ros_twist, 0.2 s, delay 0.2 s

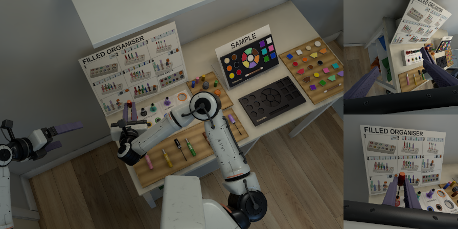R 596 -183 182, 75 -47 -47, -53 -85 0, 18. L 607 65 262, 9 -67 -74, -21 -74 64, 128. Base. Camera 105 -12 1284, 30 -23 -92, -62 -78 -1

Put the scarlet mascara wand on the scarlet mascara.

right_twist: {linear: {x: -0.003, y: 0.004, z: -0.034}, angular: {x: 0.00, y: -0.01, z: 0.00}}
right_gripper: {position: 0.000}
left_twist: {linear: {x: 0.000, y: 0.000, z: 0.000}, angular: {x: 0.00, y: 0.00, z: 0.00}}
left_gripper: {position: 0.128}
cmd_vel: {linear: {x: 0.000, y: 0.000}, angular: {z: 0.00}}
